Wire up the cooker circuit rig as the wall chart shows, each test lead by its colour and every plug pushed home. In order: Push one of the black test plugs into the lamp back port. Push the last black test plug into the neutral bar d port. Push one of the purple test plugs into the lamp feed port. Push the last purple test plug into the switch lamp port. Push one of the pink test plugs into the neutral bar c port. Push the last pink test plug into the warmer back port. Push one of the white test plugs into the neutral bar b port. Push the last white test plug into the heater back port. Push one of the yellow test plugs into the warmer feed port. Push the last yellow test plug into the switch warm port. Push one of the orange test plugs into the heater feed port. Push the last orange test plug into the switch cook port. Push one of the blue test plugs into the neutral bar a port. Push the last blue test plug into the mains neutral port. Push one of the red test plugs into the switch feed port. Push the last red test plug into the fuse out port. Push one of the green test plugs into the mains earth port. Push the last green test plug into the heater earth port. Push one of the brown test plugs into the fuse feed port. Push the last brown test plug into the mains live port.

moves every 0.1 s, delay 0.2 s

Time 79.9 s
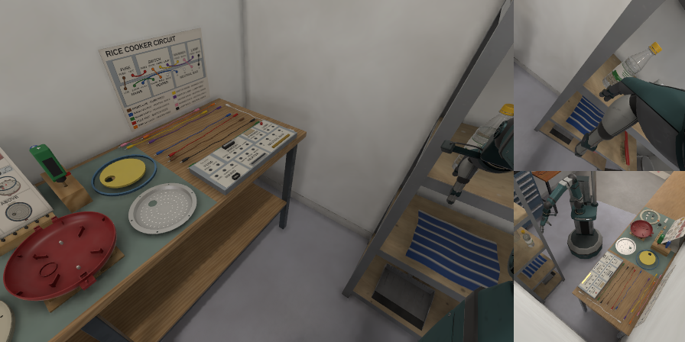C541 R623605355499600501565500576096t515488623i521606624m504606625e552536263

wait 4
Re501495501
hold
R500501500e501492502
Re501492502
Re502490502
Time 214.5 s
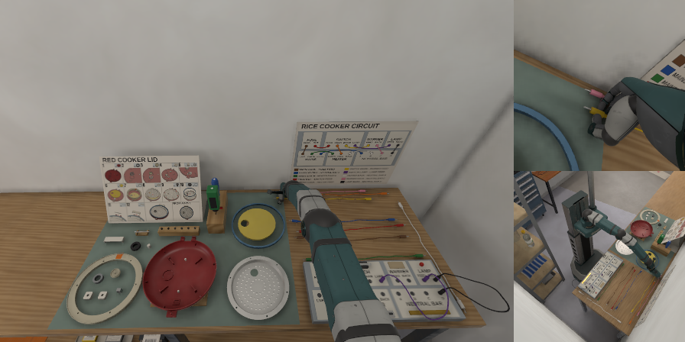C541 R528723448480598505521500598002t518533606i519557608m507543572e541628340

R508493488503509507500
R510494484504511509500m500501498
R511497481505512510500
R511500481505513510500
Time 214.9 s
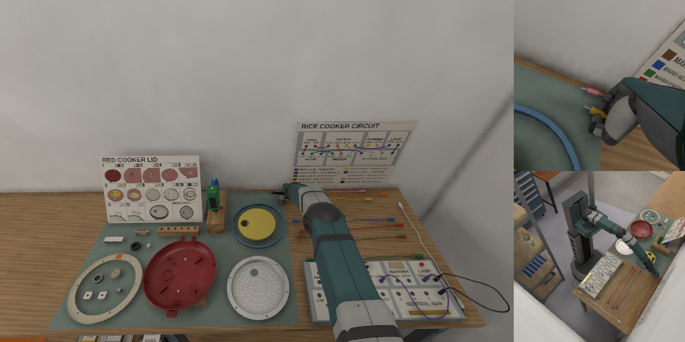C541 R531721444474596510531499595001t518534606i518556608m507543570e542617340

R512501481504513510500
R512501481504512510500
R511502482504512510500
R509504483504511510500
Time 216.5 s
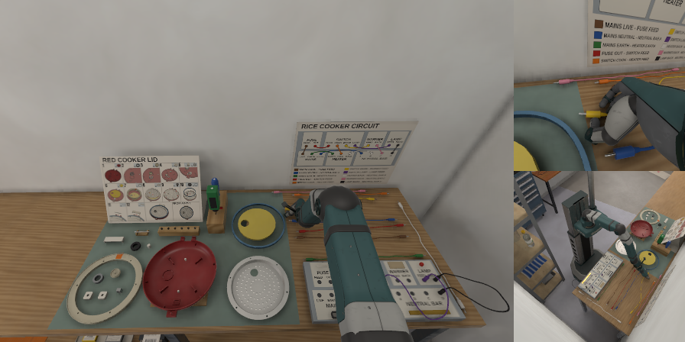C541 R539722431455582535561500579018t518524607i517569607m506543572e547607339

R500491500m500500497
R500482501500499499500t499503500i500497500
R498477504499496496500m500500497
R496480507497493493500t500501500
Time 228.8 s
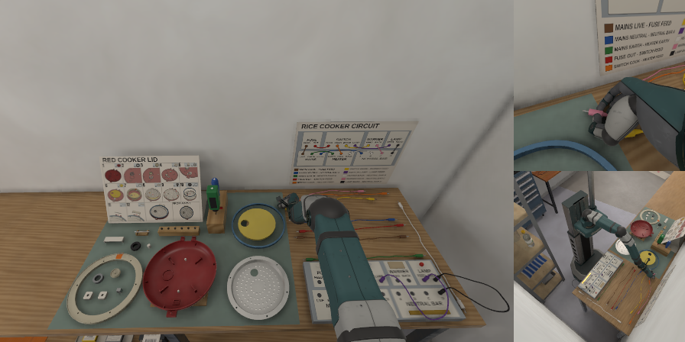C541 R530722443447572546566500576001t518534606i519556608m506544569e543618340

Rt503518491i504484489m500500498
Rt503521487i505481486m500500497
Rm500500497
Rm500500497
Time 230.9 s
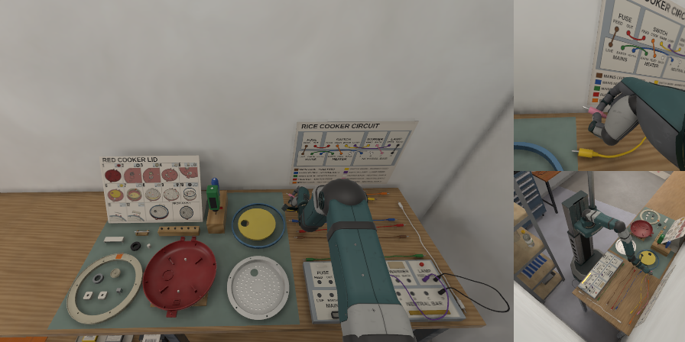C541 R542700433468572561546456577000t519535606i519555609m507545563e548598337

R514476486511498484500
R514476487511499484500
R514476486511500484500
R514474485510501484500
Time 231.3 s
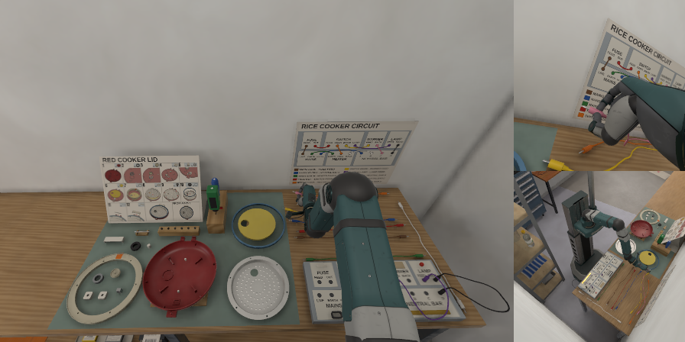C541 R548689428483568572531435569000t519535606i519555609m507545563e550592336

R516473484509501483500
R517471484509502483500
R518470483509503483500
R520469481508504483500
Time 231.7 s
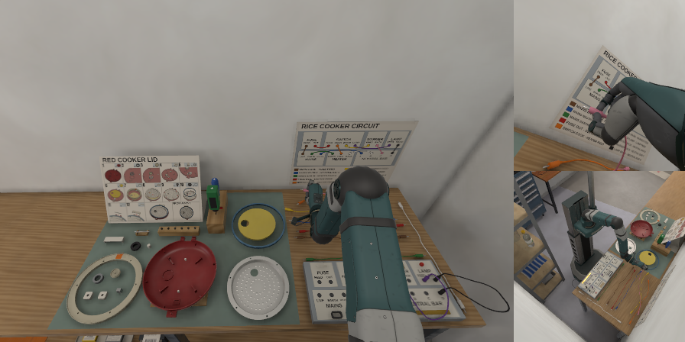C541 R556678421500559580515420559000t519535606i519555609m507545563e552586333

R521468480508505483500
R521467479508505483500
R521467479507506482500t501520487i505480484m500501499
R522467480506507482500
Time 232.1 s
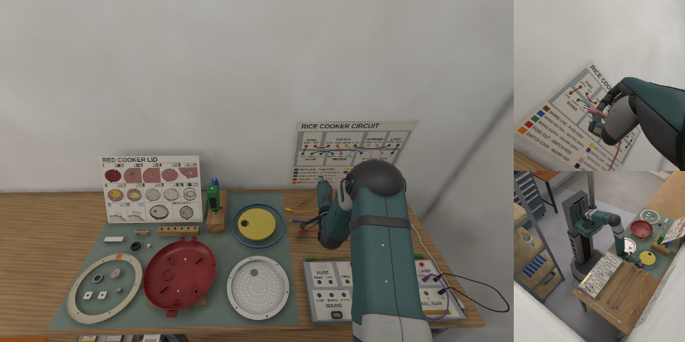C541 R564664413519548586497413549000t519535606i519555609m507545563e556578329

R522467480506507483500
R522467480506508483500
R522468481506508483500
R522468484506509484500
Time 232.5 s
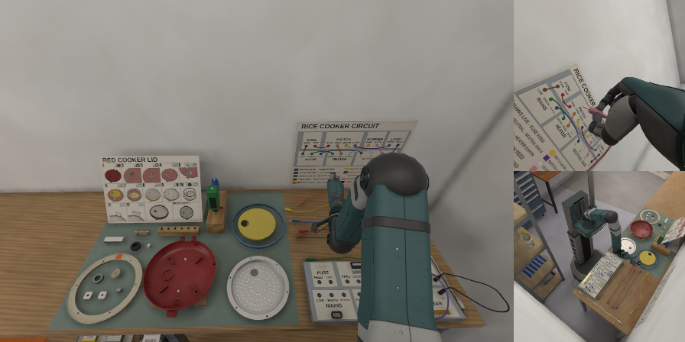C541 R574649404538533586479412543000t519535607i519555608m507546562e559570323

R521468489505509483500
R521469504503509483500
R521469520501509483500
R520469530500509482500
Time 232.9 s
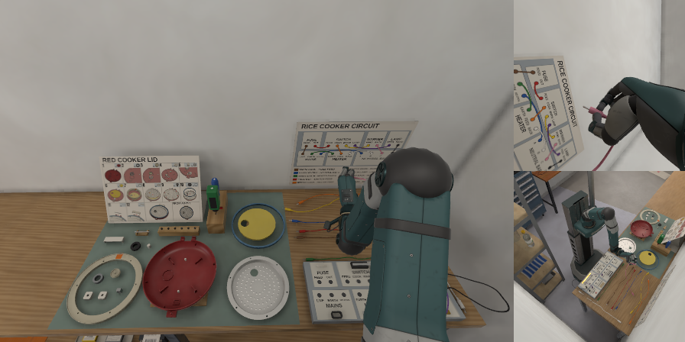C541 R583635401555516582464416541000t519535607i519555608m507546562e561564318

R521472529500509483500
R528483514498510487500
R537496496496510492500
R542507480495511496500
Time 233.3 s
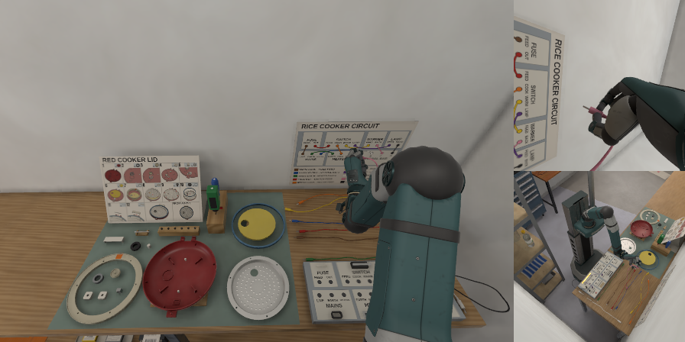C541 R593624410568502574451427547000t518535607i519555608m507546562e563563315

R544513472495510498500
R544516469494510500500
R544518468494511500500
R543519467493510501500
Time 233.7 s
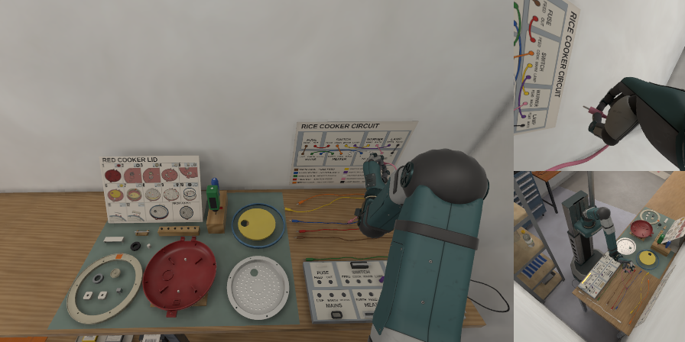C541 R611628400578505563456433560000t518535607i519555608m507546562e570562313

R541522466492510502500
R537524465490510503500
R533528463489509504500
R527531462488509506500
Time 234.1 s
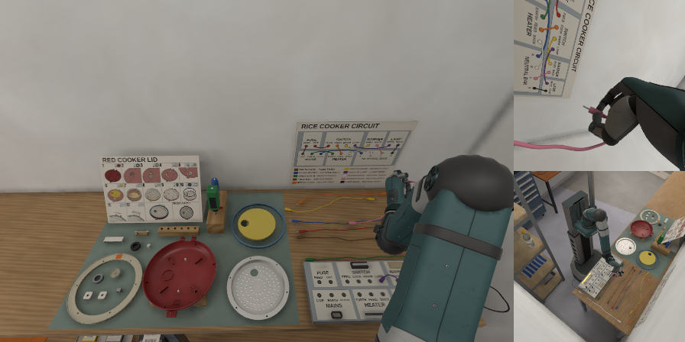C541 R627638386586513550467440573000t518535607i519555608m507546562e577562309

R523534462486508507500
R521535462485508508500
R519536462485508509500
R518536462485508509500
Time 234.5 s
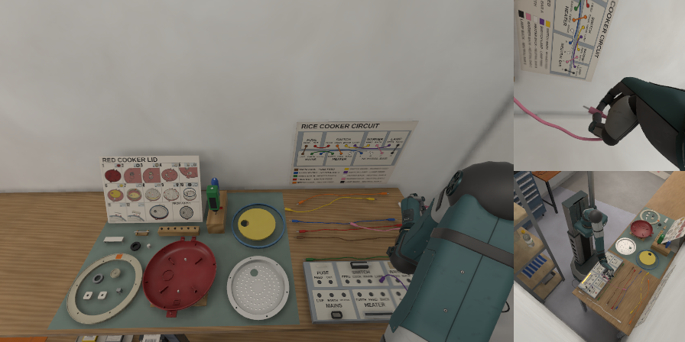C541 R637652370589529536481452586000t518535606i519555608m507546562e583562305

R517535461485508509500
R516535460484507507500
R514534459483506505500
R511533459481505504500
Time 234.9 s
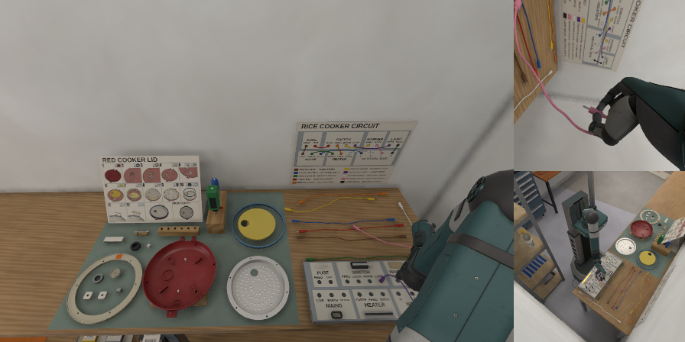C541 R644668353587545518495471596000t518535606i519555608m507546562e588563301

R509532461481503503500
R507535468485502502500
R505538477490502502500
R504539488495501501500
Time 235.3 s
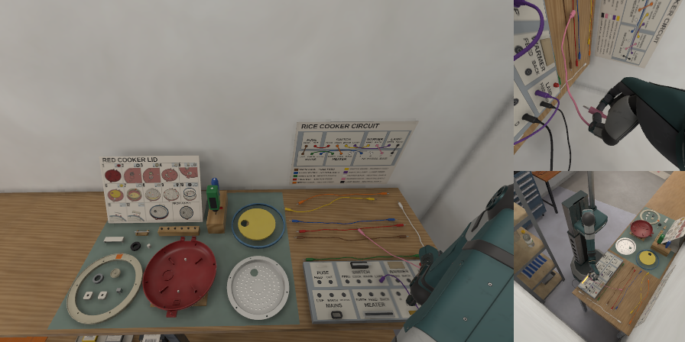C541 R647682338586551502501495600000t518535606i519555608m507546562e595566299

R502536495
R500528499
R500519500
R500510500
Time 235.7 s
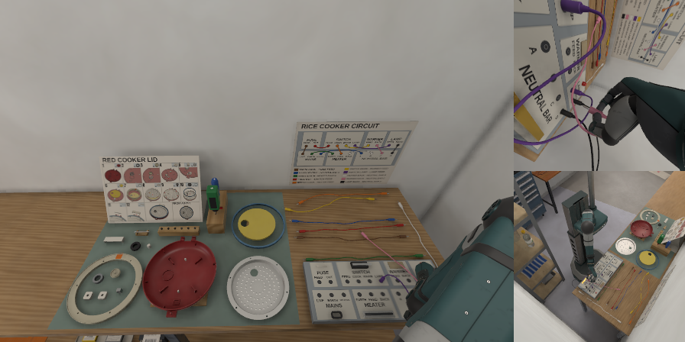C541 R648697334585552499502500600000t518535606i519555608m507546562e602578303

Rt501520488i505480483
hold
hold
hold
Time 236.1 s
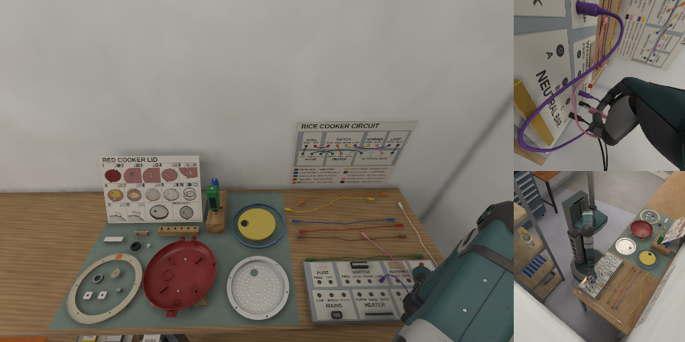C541 R648700334585552499502500600000t518535607i519555608m507546562e603581304

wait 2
R498509499499499497500
R497517498499498494500
R497518499500498494500
R499513500500498495500
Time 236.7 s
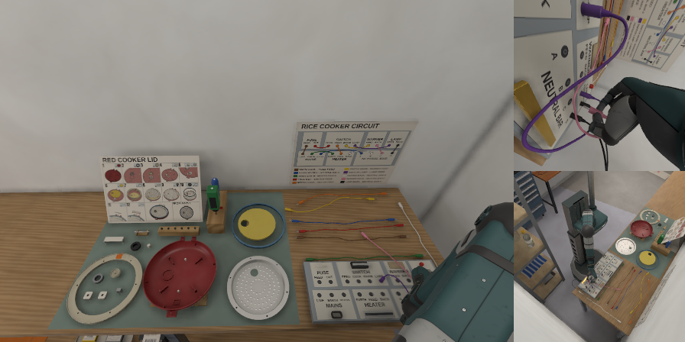C541 R648703334587549500500500600000t518535607i519555608m507546562e605585306

R499508499500499497500
R499505499
hold
R499502500
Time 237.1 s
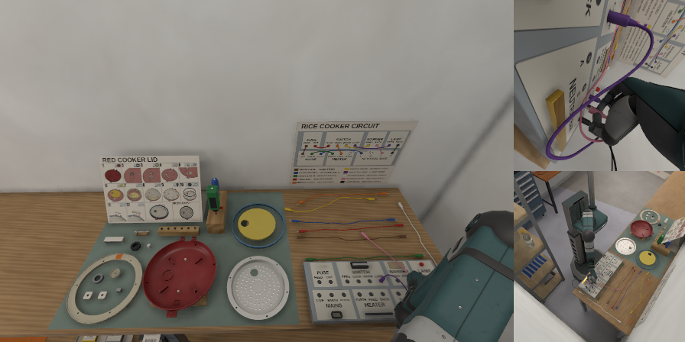C541 R647707334590545501499500600000t518535607i519555608m507546562e606591308

R499502499
R498501499
R498501498
R497501498
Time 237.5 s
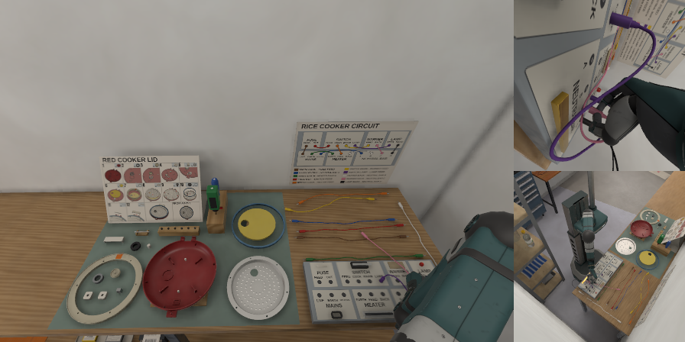C541 R647707333590544501499500600000t518535607i519555608m507546562e606592308

R497502498
hold
R499503499
R500503500
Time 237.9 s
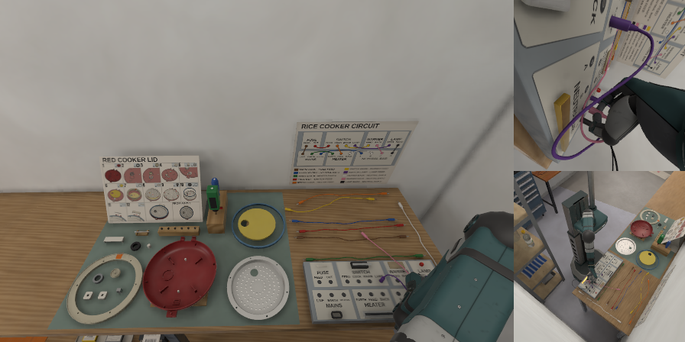C541 R646707333590544501498500600000t518535607i519555609m507546562e606592308

R501503500
R501504500
R501503500
hold
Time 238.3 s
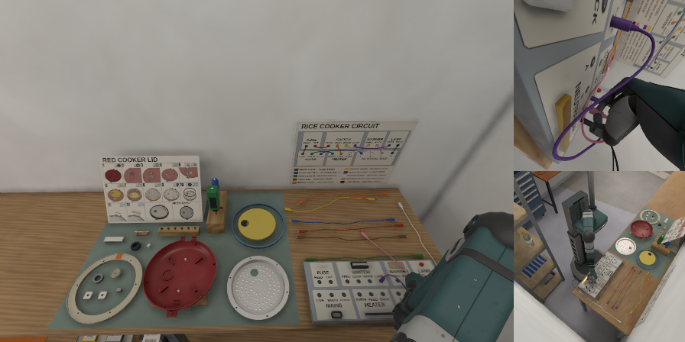C541 R647708333590544501499500600000t516535606i519555608m507546562e607593308

hold
hold
hold
hold
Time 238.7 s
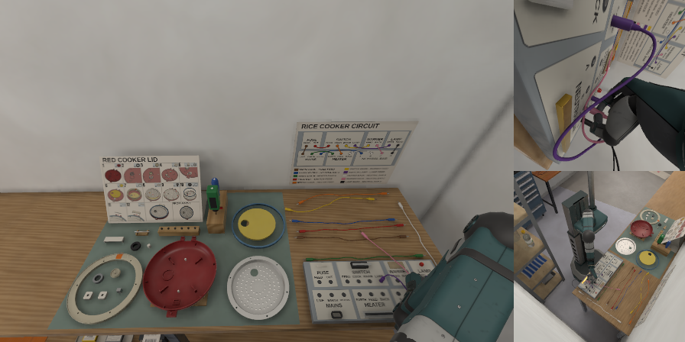C541 R647708333589545501499500600000t516535606i519555608m507546562e607592308

hold
R500502500
hold
hold
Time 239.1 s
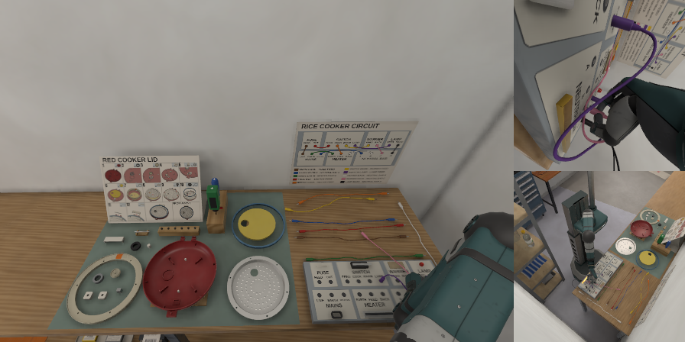C541 R647708333590545501499500600000t516535606i519555608m507546562e607593308

R500501500
R500495500
R500488500
R501485500
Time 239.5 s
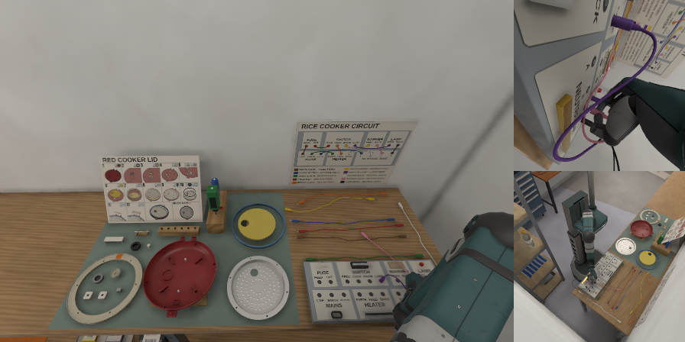C541 R646707333589545501499500600000t516535606i519555608m507546562e606592308

R500487500
R500493500
R500497500
hold
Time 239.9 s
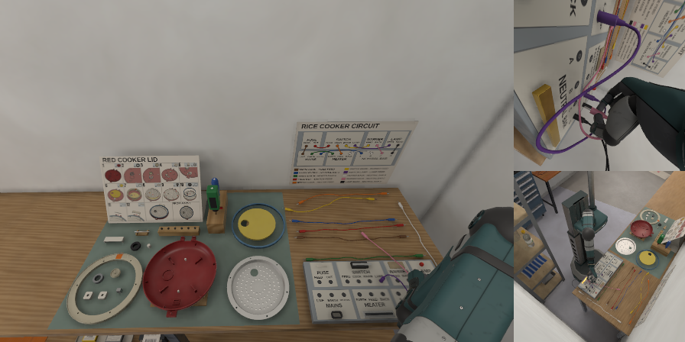C541 R647702333589545501498500600000t516535606i519555608m507546562e605587307

hold
hold
R501506500500500499500
R502511501500500498500
R502512501500500498500
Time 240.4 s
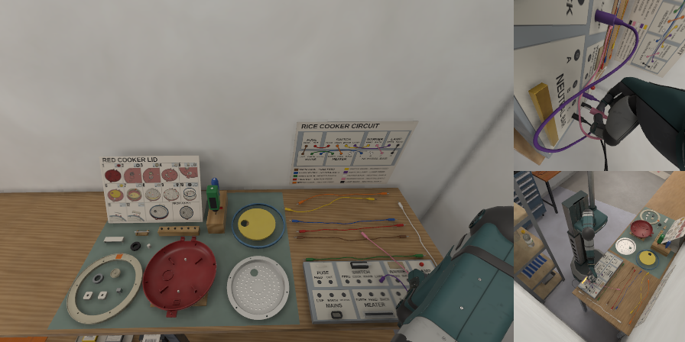C541 R647703333590544501498500600000t516535606i519555608m507546562e605588307

R502509501
R501505501500500499500
R500504500t505520489
R499503500
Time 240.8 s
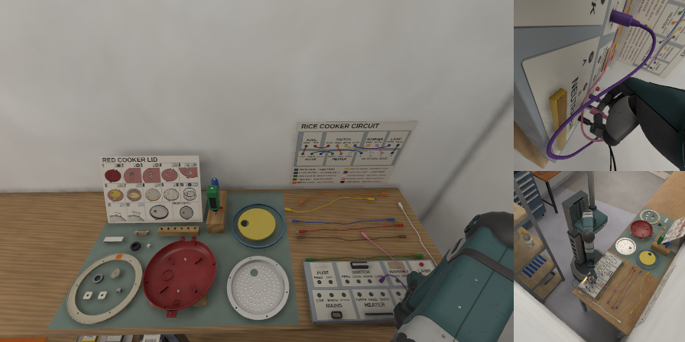C541 R648707334591542502498500600000t516535606i519555608m507546562e607592308

R499502500
R498501499
hold
R498501498
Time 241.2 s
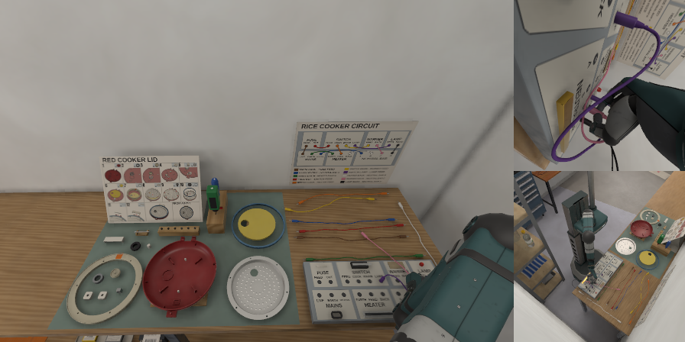C541 R647708333591542502498500600000t517535607i519555608m507546562e607594308

R497501498
R497501498
R497502498
R499503499
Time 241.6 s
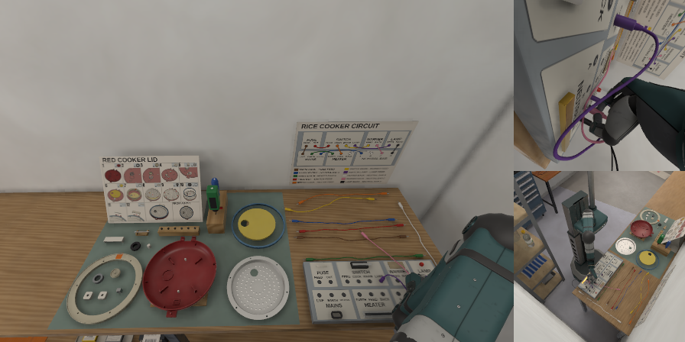C541 R647708333591542502498500600000t517535607i519555608m507546562e607594308

R500503500
R501504500
R501504501
hold
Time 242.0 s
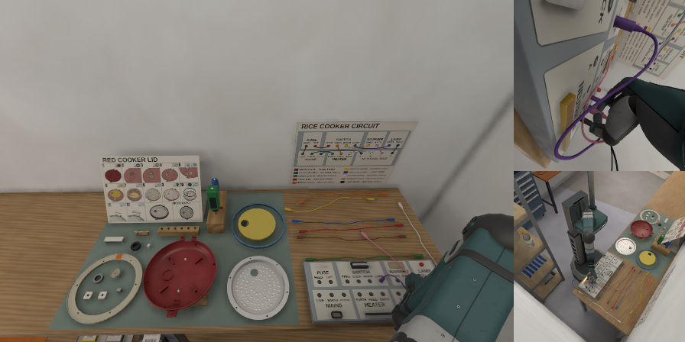C541 R647708333591542502498500600000t517535607i519555608m507546562e607594308

hold
R500504500
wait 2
R500497500
R500491500
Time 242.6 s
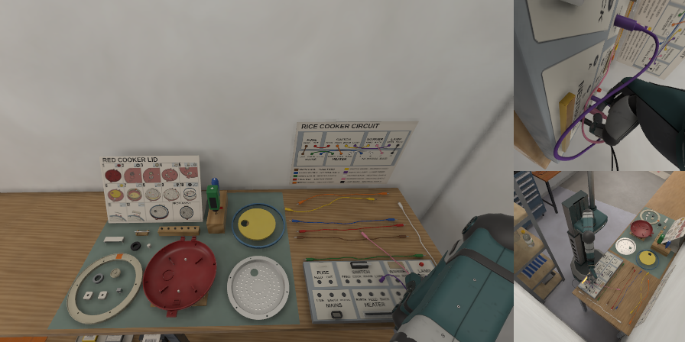C541 R647708333591542502498500600000t517535607i519555608m507546562e607594308

R501486501
R501486500
R500492500
hold
